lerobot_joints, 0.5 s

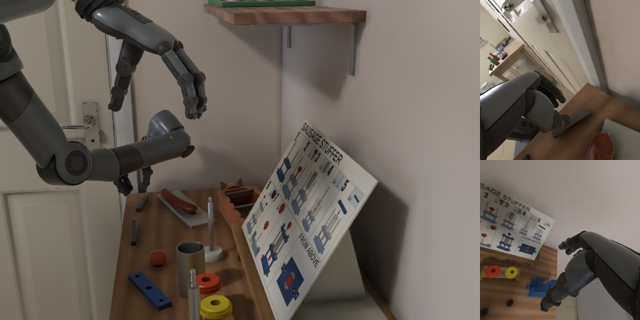R joints 86 49 -61 125 65 -98 90, 505 14 440, 0 0 -100, 100 0 0, 96, tips 17 -13 122, 29 106 123, 6 107 125, -18 107 121. L joints 19 12 70 71 -47 -104 118, 181 657 53, -2 9 -100, 100 7 -1, 24, tips 17 -27 123, 25 -67 124, 6 -67 124, -14 -67 121. Torso joints 756. Base. Camera 764 -657 588, -20 93 -31, 98 20 -1
{"right_j1.pos": 86.3, "right_j2.pos": 48.9, "right_j3.pos": -61.3, "right_j4.pos": 124.9, "right_j5.pos": 64.5, "right_j6.pos": -98.1, "right_j7.pos": 90.0, "right_grip.pos": 100, "right_thumb_x.pos": 16.8, "right_thumb_y.pos": -12.7, "right_thumb_z.pos": 121.9, "right_index_x.pos": 29.1, "right_index_y.pos": 106.0, "right_index_z.pos": 123.5, "right_middle_x.pos": 5.6, "right_middle_y.pos": 107.0, "right_middle_z.pos": 124.6, "right_ring_x.pos": -18.0, "right_ring_y.pos": 106.8, "right_ring_z.pos": 121.1, "left_j1.pos": 18.5, "left_j2.pos": 12.2, "left_j3.pos": 69.5, "left_j4.pos": 71.1, "left_j5.pos": -47.4, "left_j6.pos": -103.9, "left_j7.pos": 117.5, "left_grip.pos": 25, "left_thumb_x.pos": 17.3, "left_thumb_y.pos": -26.7, "left_thumb_z.pos": 123.5, "left_index_x.pos": 25.3, "left_index_y.pos": -66.7, "left_index_z.pos": 124.5, "left_middle_x.pos": 5.6, "left_middle_y.pos": -67.2, "left_middle_z.pos": 124.0, "left_ring_x.pos": -14.3, "left_ring_y.pos": -66.8, "left_ring_z.pos": 121.1, "t1.pos": 755.9, "forward.pos": 0.0, "left.pos": 0.0, "turn_left.pos": 0.0}

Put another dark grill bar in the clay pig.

{"right_j1.pos": 86.3, "right_j2.pos": 49.0, "right_j3.pos": -61.3, "right_j4.pos": 125.1, "right_j5.pos": 64.6, "right_j6.pos": -98.1, "right_j7.pos": 90.1, "right_grip.pos": 100, "right_thumb_x.pos": 16.8, "right_thumb_y.pos": -12.7, "right_thumb_z.pos": 121.9, "right_index_x.pos": 29.1, "right_index_y.pos": 105.9, "right_index_z.pos": 123.5, "right_middle_x.pos": 5.6, "right_middle_y.pos": 107.0, "right_middle_z.pos": 124.6, "right_ring_x.pos": -18.0, "right_ring_y.pos": 106.8, "right_ring_z.pos": 121.1, "left_j1.pos": 20.1, "left_j2.pos": 14.3, "left_j3.pos": 69.0, "left_j4.pos": 61.1, "left_j5.pos": -46.7, "left_j6.pos": -100.0, "left_j7.pos": 124.0, "left_grip.pos": 25, "left_thumb_x.pos": 17.4, "left_thumb_y.pos": -26.6, "left_thumb_z.pos": 123.5, "left_index_x.pos": 25.4, "left_index_y.pos": -66.7, "left_index_z.pos": 124.5, "left_middle_x.pos": 5.6, "left_middle_y.pos": -67.1, "left_middle_z.pos": 124.0, "left_ring_x.pos": -14.4, "left_ring_y.pos": -66.7, "left_ring_z.pos": 121.2, "t1.pos": 755.9, "forward.pos": 0.0, "left.pos": 0.0, "turn_left.pos": 0.0}
